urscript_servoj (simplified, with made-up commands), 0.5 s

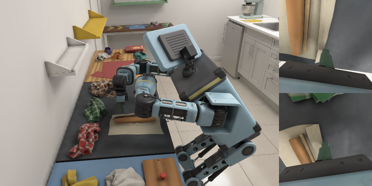R joints 128 29 -87 97 93 -94 70, 536 -115 834, 0 0 -100, -4 -100 0, 0. L joints 133 -5 -89 101 -83 89 -77, 362 -110 835, 0 -1 -100, -4 -100 1, 0. Torso joints 266. Base. Camera 476 1124 1600, -4 -88 -46, -100 7 -4
right: servoj([2.2420, 0.5034, -1.5198, 1.6853, 1.6209, -1.6447, 1.2251])
right: rq_move(255)
left: servoj([2.3179, -0.0792, -1.5519, 1.7575, -1.4477, 1.5504, -1.3442])
left: rq_move(255)
set_torso([0.266])
set_base([0.000, 0.000, 0.0000])

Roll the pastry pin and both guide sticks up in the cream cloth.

right: servoj([2.2293, 0.4834, -1.5216, 1.6967, 1.6106, -1.6372, 1.2483])
left: servoj([2.3055, -0.0613, -1.5656, 1.7615, -1.4618, 1.5420, -1.3520])
left: rq_move(250)
